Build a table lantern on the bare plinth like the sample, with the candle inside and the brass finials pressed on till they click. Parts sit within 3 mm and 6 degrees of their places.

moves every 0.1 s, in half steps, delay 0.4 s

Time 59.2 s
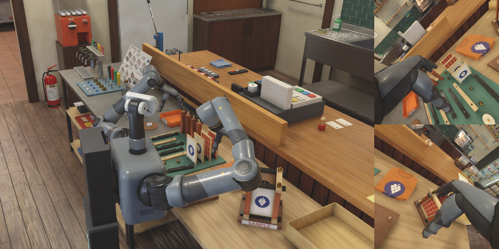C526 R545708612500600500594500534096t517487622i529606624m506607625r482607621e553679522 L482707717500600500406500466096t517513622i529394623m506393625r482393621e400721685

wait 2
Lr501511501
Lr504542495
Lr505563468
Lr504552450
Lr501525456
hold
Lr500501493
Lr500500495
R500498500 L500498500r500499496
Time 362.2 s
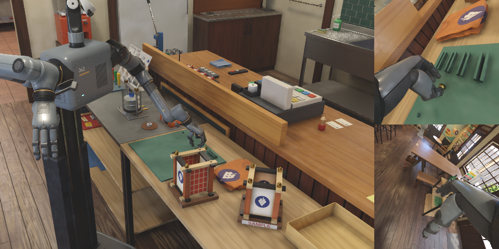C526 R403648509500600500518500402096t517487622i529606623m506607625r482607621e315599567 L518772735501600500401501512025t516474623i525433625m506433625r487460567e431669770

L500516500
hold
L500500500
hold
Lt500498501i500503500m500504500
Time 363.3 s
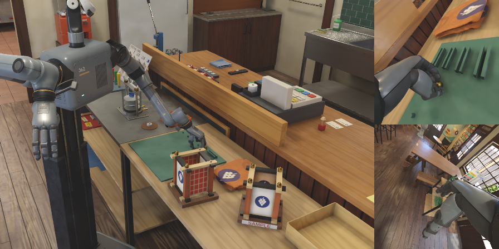C526 R403648509500600500518500402096t517487622i529606623m506607625r482607621e315599567 L519778736501600499401501512020t516473624i525436625m506436625r487460567e431674766

Lt501492497i500502498m500503497r500500498
Lt502486496i500503498m500503497r500500497
hold
Lt501489497i500506498m500505498r500500497
Lm500506498r500500497
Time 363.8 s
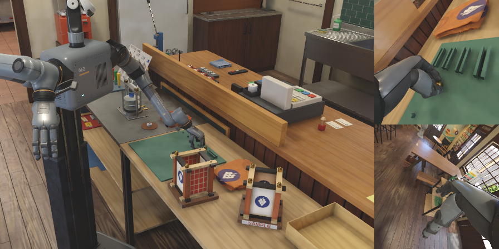C526 R403648509500600500518500402096t517487622i529606623m506607625r482607621e315599567 L519778736501600499401501512013t516471624i525441625m506442626r487460567e431674767

Lt500490497
Lr500500497
hold
hold
L499484498r500499498
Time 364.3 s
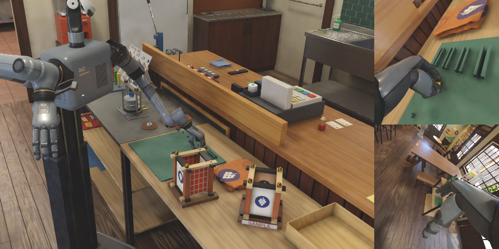C526 R403648509500600500518500402096t517487622i529606623m506607625r482607621e315599567 L519778736501600499401501512011t517468623i525440625m506442625r487460562e431674766

L499466494
L500448473
L500436451r500499498
L501432430
L501434415501500502500
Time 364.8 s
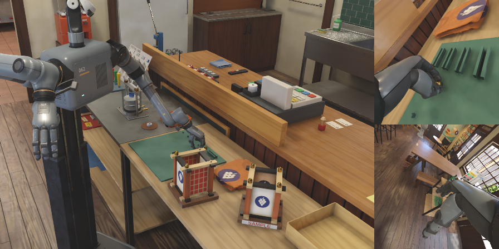C526 R403648509500600500518500402096t517487622i529606623m506607625r482607621e315599567 L519778736501600499401501512011t516468623i525440624m506442625r487460559e431673767

L500438409
L502440408
L503442410
L502440408e537502484
L502440408e539508479
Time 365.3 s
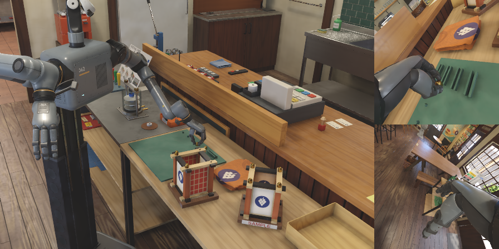C526 R403647509500600500518500402096t517487622i529606623m506607625r482607621e315599567 L519760721501600499401501512011t516468623i525440624m506442625r487458556e435664772

L503440407e540516472
L502440408
L503440407
L502440408
L502442408
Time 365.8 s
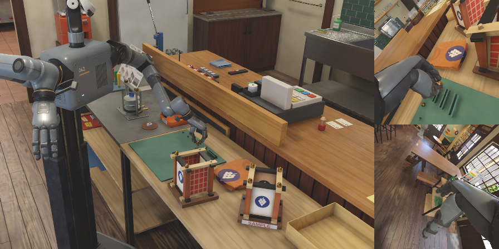C526 R403647509500600500518500402096t517487622i529606623m506607625r482607621e315599567 L519744696500600499401501512011t516468623i525440624m506442625r487458556e444664768

L503454410
L502472417e542528435
L502498445e525518456
L502520477
L501518497
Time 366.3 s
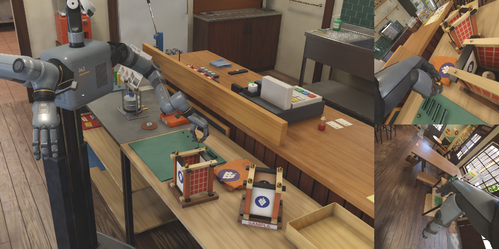C526 R403648509500600500518500402096t517487622i529606623m506607625r482607621e315599567 L519727670500600499401500512011t516468623i525440624m506442625r487458556e454672756

L499506503
hold
hold
hold
hold
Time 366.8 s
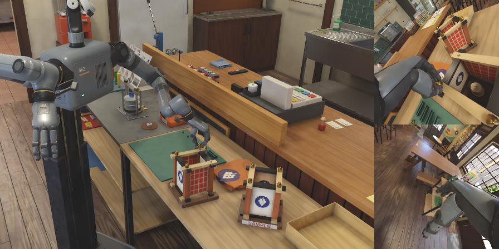C526 R403648508500600500518500402096t517487622i529606623m506607625r482607621e315599567 L520727658500600499401500513011t516468623i525440624m506442625r487458556e460677746

hold
hold
hold
L498500501502500499500
L500502500t502481494i499510497m500510495r500500501
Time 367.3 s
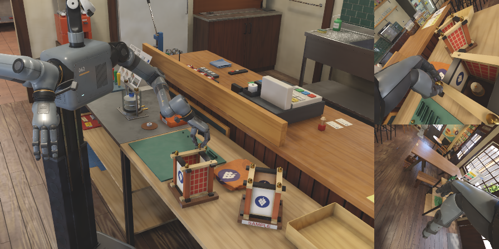C526 R403648509500600500518500402096t517487622i529606623m506607625r482607621e315599567 L519727658500600499401500513011t516468623i525440624m506442625r487458556e460676746

L501504502t504469487i499516494m500516492
L501506502t505464483i498519492m500518490
L501508502t505464483m500518490
L501508502i498519492r500499499
L500508500
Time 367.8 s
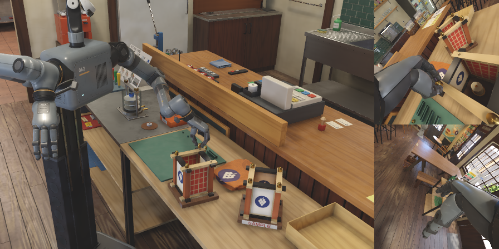C526 R403647509500600500518500402096t517487622i529606623m506607625r482607621e315599567 L519727658500600500401500513010t516468623i525440624m506442625r487458556e460677746

L500506500
hold
hold
hold
hold
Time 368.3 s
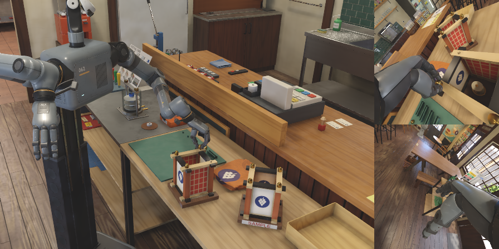C526 R403647509500600500518500402096t517487622i529606623m506607625r482607621e315599567 L520729658500600500401500513009t516466623i525441624m506442625r486457557e459677746

hold
L500502500
L500506500
L498510501
L498512501
L498514501
L498516501
L498520501
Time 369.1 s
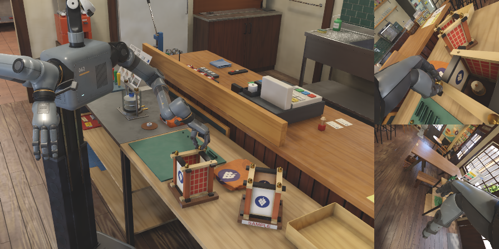C526 R403648509500600500518500402096t517487622i529606623m506607625r482607621e315599567 L520730658500600500401500513009t516466623i525441624m506442625r486457556e459677746

L500524500
L499528503
L497532504
L504502500500500500500
hold
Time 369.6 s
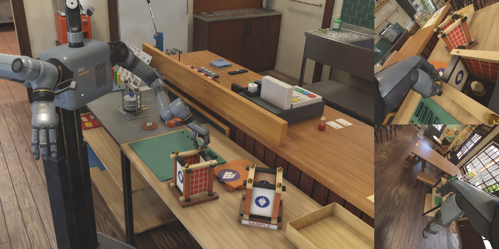C526 R402647509500600500518500402096t517487622i529606623m506607625r482607621e315599567 L520731658502600499401502513008t516466623i525441624m506442624r486457556e459678746

hold
hold
hold
hold
hold
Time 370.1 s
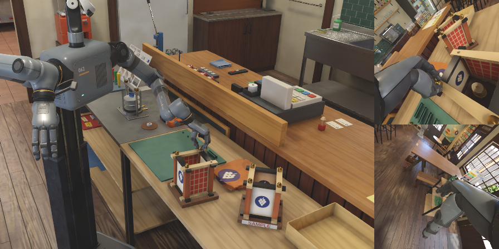C526 R403648509500600500518500402096t517487622i529606623m506607625r482607621e315599567 L521731658503600499401503513008t516467623i525441624m506442624r486457556e458678746

Lt504470487i499515494m500515492
Lt501488496i500506498m500506497
Lt500501500i500499500m500499500
Lt500501500i500499500
Lt500501500i500498500m500498500
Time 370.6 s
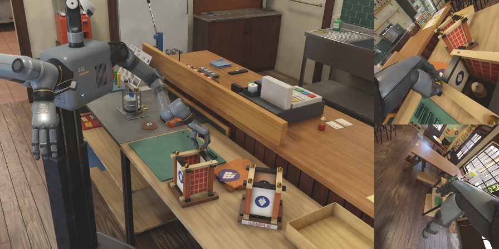C526 R402647509500600500518500402096t517487622i529606623m506607625r482607621e315599567 L520731658503600499401503513009t516467623i525441624m506442625r486457556e458678746

Lt500501500i500498500m500498500
Lt500504500i500495500m500494500r500501501
Lt501505500i501494500m500492500r500501505
Lt501505500i500496500m500494500r500503506
Lt502504500r500502507
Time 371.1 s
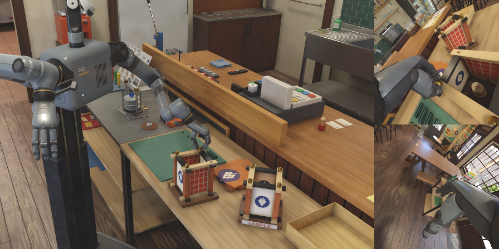C526 R402648509500600500518500402096t517487622i529606623m506607625r482607621e315599567 L520731658502600499401502513014t516470623i525439625m506440625r486457556e458678746

Lt501501500r500501505
Lt500499500r500500504
Lt500498500
hold
Lt500499500
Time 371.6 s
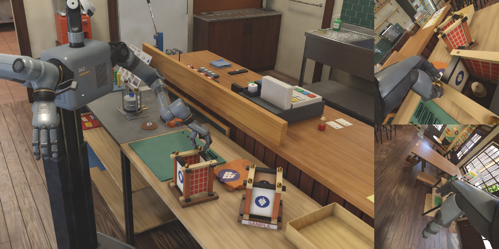C526 R403647509500600500518500402096t517487622i529606623m506607625r482607621e315599567 L520731658502600499401502513026t517475623i525433625m506433625r487460562e458678746

hold
L500488500
L501472502
L497458517
L493454537
L490488565501500502500
L489526586
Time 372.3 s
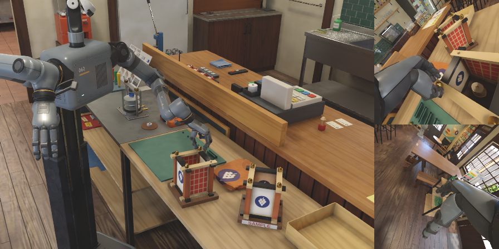C526 R403648509500600500518500402096t517487622i529606623m506607625r482607621e315599567 L520730658502600499401502513025t517474623i525433625m506433625r487460566e458678746

L489548597499500503500e456460564
L494550597e457458557
L498552597e459460549
L502552595
L506552595
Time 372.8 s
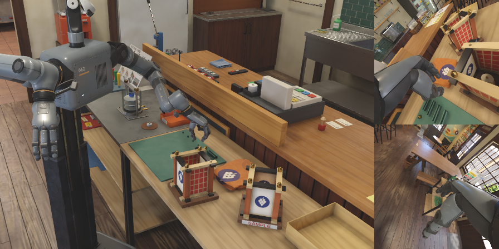C526 R403648509500600500518500402096t517487622i529606623m506607625r482607621e315599567 L518727673501600499401501513025t517474623i525433625m506432625r487460566e453671757

L508550594501500502500
L513550594
L520550595
L523552593e487496506
L527552591e494502501
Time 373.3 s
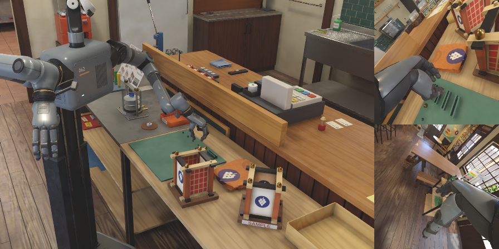C526 R403648509500600500518500402096t517487622i529606623m506607625r482607621e315599567 L519740697501600499401501513025t517474623i525433625m506432625r487460566e443661770

L531550590e498510496
L533548586499498498500e505516491
L531554576
L525560561
L515554535
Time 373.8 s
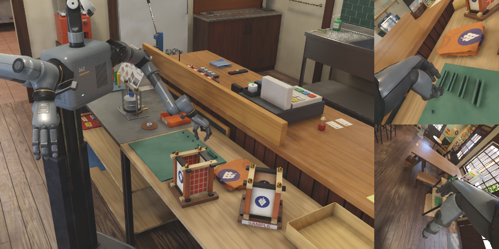C526 R403647509500600500518500402096t517487622i529606623m506607625r482607621e315599567 L525756725500600499401500513025t517474623i525433625m506432625r487460566e438659772

L505540511
L500522500
hold
hold
hold
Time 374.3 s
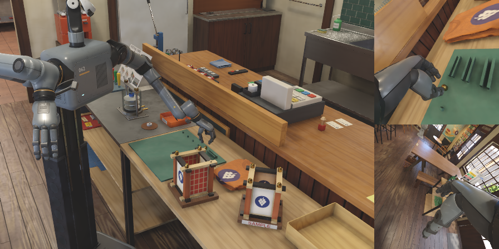C526 R403647509500600500518500402096t517487622i529606623m506607625r482607621e315599567 L532771741500600499401500512025t517474623i525433625m506432625r487460566e441666768

hold
L501512502
L501524502
L501528502
L500526500
L500516500
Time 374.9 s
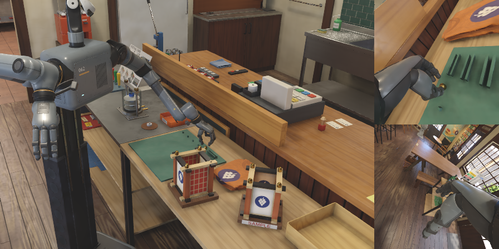C526 R403647509500600500518500402096t517487622i529606623m506607625r482607621e315599567 L532772741500600499401500512025t517474623i525433625m506432625r487460566e440669766

hold
L500500500
hold
Lt500498500i500503500m500503500
Lt500496500i500505500m500505500
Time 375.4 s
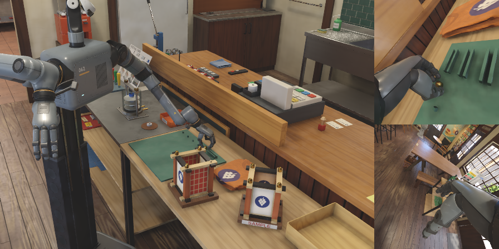C526 R403648509500600500518500402096t517487622i529606623m506607625r482607621e315599567 L532778741500600499401500512025t517474623i525433625m506432625r487460566e441674762

Lt500496500m500505500
Lt500496500i500505500m500505500
Lt500496500i500505500m500505500
Lt500496500i500505500m500505500
Lt500501500i500500499m500506500
Lt500496499i500502499m500502499
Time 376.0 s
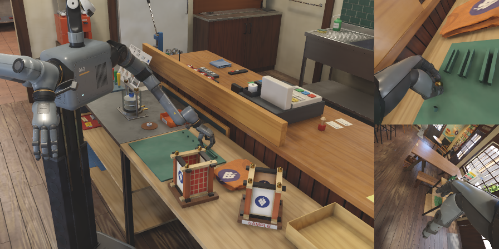C526 R403648509500600500518500402096t517487622i529606623m506607625r482607621e315599567 L532778741500600499401500512017t517470623i525438625m506437625r487460566e441674762

Lt501491498i500504499m500502498r500500498
Lr500500497
Lt501491498i500505499m500503498
Lr500500497
Lr500500497
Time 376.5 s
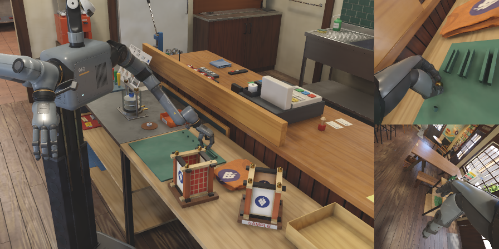C526 R403648509500600500518500402096t517487622i529606623m506607625r482607621e315599567 L532778741500600499401500512013t517470624i525440624m506442625r487460566e441674762

Lm500504499
Lr500500497
Lt501491497
Lm500504498r500499497
L500498500i500506498
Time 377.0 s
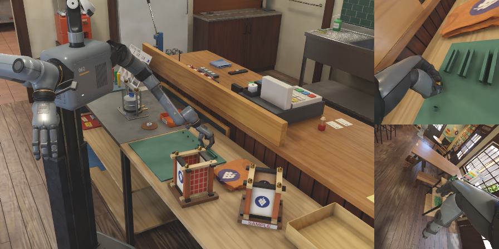C526 R403648509500600500518500402096t517487622i529606623m506607625r482607621e315599567 L532778741500600499401500512012t517469624i525440625m506441625r487460561e441674762

L500486500r500499498
L499468498t501490498r500499499
L502440490r500499499
L505418478r500499499
L509414455t501489497m500504498
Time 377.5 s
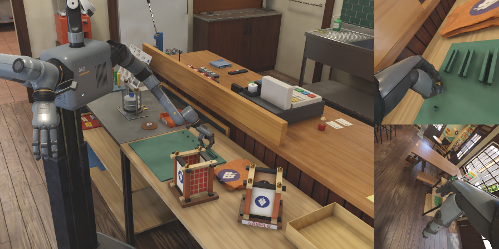C526 R403648509500600500518500402096t517487622i529606623m506607625r482607621e315599567 L532778741500600499401500512011t517469623i525441625m506441625r487459558e441674763

L514422433
L521438416
L524452404
L520462399e536506478
L517464398e536512473
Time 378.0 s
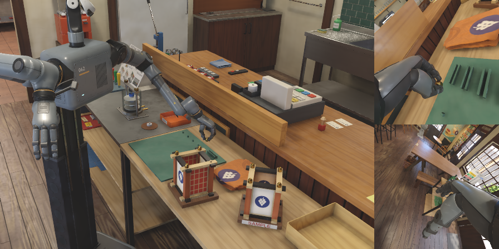C526 R402647509500600500518500402096t517487622i529606623m506607625r482607621e315599567 L533760734501600499401501512011t517469624i525441625m506441625r486457556e441662770

L513462400502500499500e534520470
L510462397e534524465
L506462395
L504462395
L501464397
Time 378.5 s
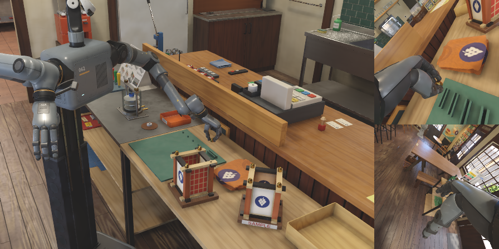C526 R403648509500600500518500402096t517487622i529606623m506607625r482607621e315599567 L538747707500600499401501512011t517468624i525441625m506441625r486457556e450660766

L496464397
L494462396
L492462397e537520439
L489462396e537516435
L487462397e534516432
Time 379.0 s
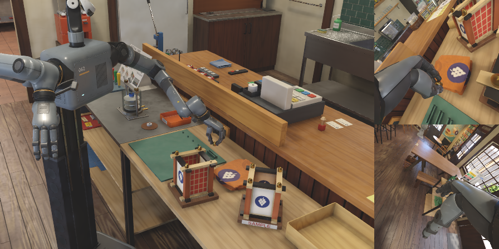C526 R403648509500600500518500402096t517487622i529606623m506607625r482607621e315599567 L539737679501600500401501512011t516468624i525441625m506441625r486457556e459668755

L483462397
L482466400
L481480407
L482498418
L489518450
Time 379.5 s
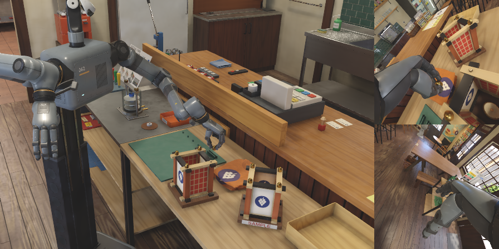C526 R403648509500600500518500402096t517487622i529606623m506607625r482607621e315599567 L536726650501600500401501512011t516468624i525441625m506441625r486457556e468674737

L496526482
L500520500
L500506504497500499500
L499500503
hold
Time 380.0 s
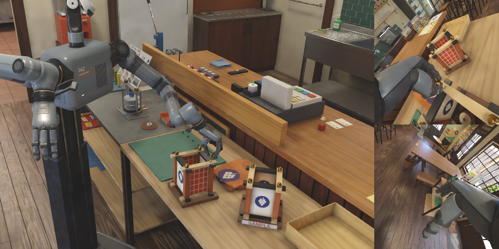C526 R402648508500600500518500402096t517487622i529606623m506607625r482607621e315599567 L532725630501600500401500512011t516468624i525441625m506441625r486457556e472678719

hold
Lt503489497i499507498m500504499
hold
hold
hold
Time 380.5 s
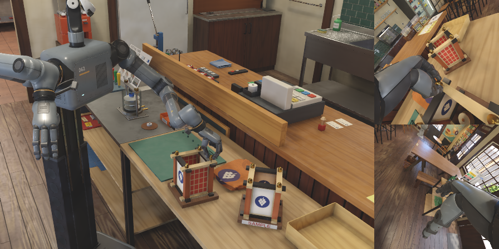C526 R403647509500600500518500402096t517487622i529606623m506607625r482607621e315599567 L532727630501600499401501512011t516468624i525441625m506441625r486457556e472679719

hold
L500502500t502480493i499512495m500508496r500500501
L499506498t504468486i499518492m500514493r500500502
L499510498t505463482i498521491m500517491r500500501
L500510500
L498508501i498521491r500500499e503496501
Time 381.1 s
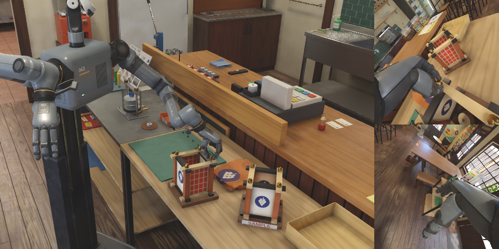C526 R403647509500600500518500402096t517487622i529606623m506607625r482607621e315599567 L532727630501600499401501512011t518468624i525441625m506441625r486457556e472679719

L498508501m500517491
hold
hold
hold
hold
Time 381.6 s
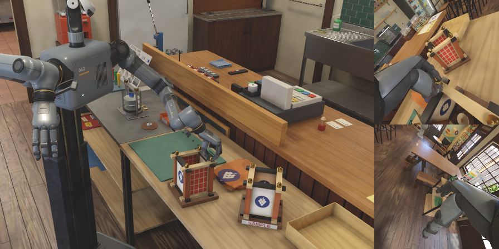C526 R403648509500600500518500402096t517487622i529606623m506607625r482607621e315599567 L532729630501600499401501512009t517467623i525441625m506442625r486457557e472679719

hold
L500502500
L500506500
L500508500
L500510500
L501512502
L499516503
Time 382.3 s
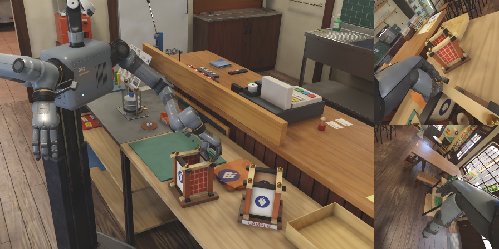C526 R403648509500600500518500402096t517487622i529606623m506607625r482607621e315599567 L531730630501600499401501512009t517467623i525441625m506442625r486457557e472679719

L498520501
L500524500
L501528502
L499532503
Lt504464482i498520491m500518490
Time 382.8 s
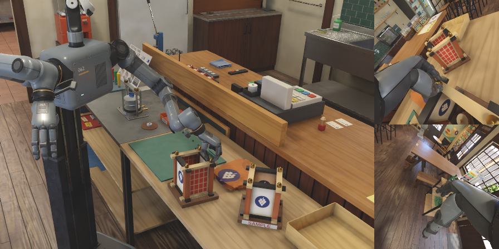C526 R402647509500600500518500402096t517487622i529606623m506607625r482607621e315599567 L532730630502600499401502512009t517466623i525441625m506442625r486457557e471679719

L506504499500500500500
hold
hold
L500506500
hold
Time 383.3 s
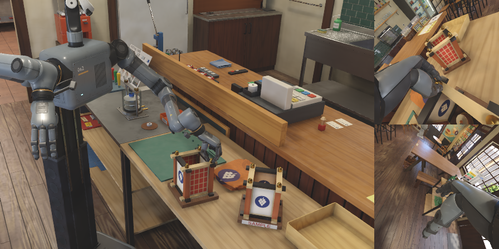C526 R402647509500600500518500402096t517487622i529606623m506607625r482607621e315599567 L532731630503600498401503512008t517466623i525441625m506442624r486457557e471680718

hold
hold
L504502498
hold
hold
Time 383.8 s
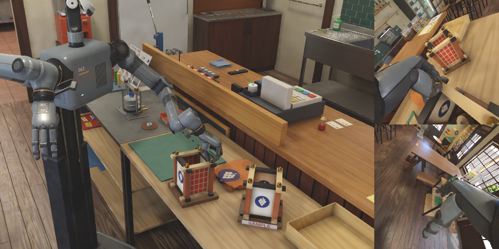C526 R402647509500600500518500402096t517487622i529606623m506607625r482607621e315599567 L532731630503600498401503512009t517467623i525442625m506442624r486457557e471680718

L501502502
Lt504470487i499516493m500515492
Lt501488497i499506498m500506498
Lt500501500i500499500m500499500
Lt500501500i500499500
Lt500501500i500498500m500498500
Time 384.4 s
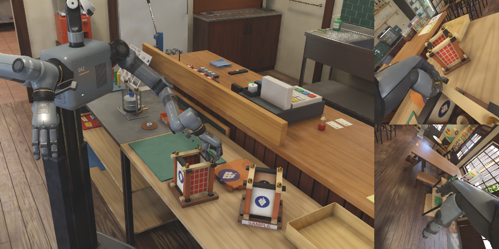C526 R402647509500600500518500402096t517487622i529606623m506607625r482607621e315599567 L532730630503600498401503512009t517467623i525442625m506442625r486457557e471680718

Lt500501500i500498500m500498500
Lt500503500i501494500m500495500r500500501
Lt500505500i501494500m500493500r500501505
Lm500495500r500503506
Lt501502500r500502507
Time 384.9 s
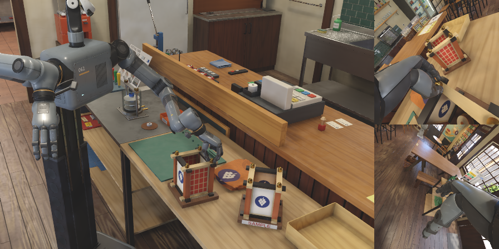C526 R402647509500600500518500402096t517487622i529606623m506607625r482607621e315599567 L532731630503600498401503512014t516470624i525439625m506439625r486457557e471680718

Lt501499500r500501505
Lt500499500
Lt500499500r500500502
hold
hold
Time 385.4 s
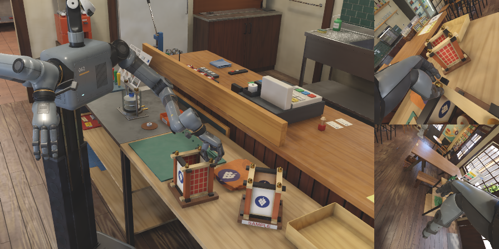C526 R403648509500600500518500402096t517487622i529606623m506607625r482607621e315599567 L533731630503600498401503512025t517475624i525433625m506433625r487460564e471680718

L500488500t500504500i500495500m500495500
L498474501t500508500i501492500m500492500
L493450508t500507500
L486436520
L476440541
L466456554501500502500
L472472547
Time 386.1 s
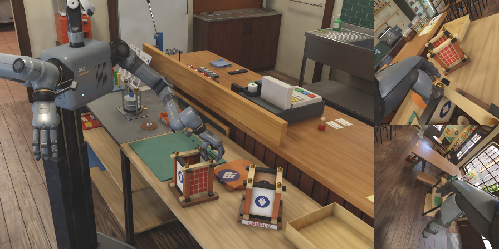C526 R403648509500600500518500402096t517487622i529606623m506607625r482607621e315599567 L532728630503600498401503512032t517477624i526429625m506429625r487460566e471679719

L482484531e494490534
L491494513
hold
hold
hold
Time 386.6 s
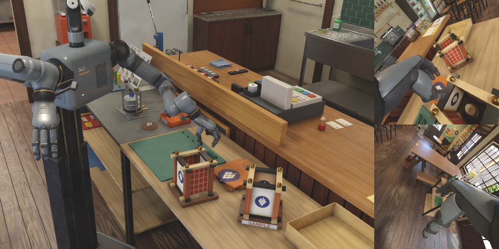C526 R402647509500600500518500402096t517487622i529606623m506607625r482607621e315599567 L526714640503600498401503512040t517481624i526425625m506425625r487460566e470677730

hold
L499500503
hold
hold
hold
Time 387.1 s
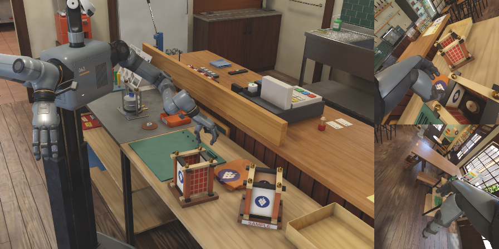C526 R403648508500600500518500402096t517487622i529606623m506607625r482607621e315599567 L525714642502600499401502512040t517481624i526425625m506425625r487460566e470676732

hold
hold
hold
hold
hold
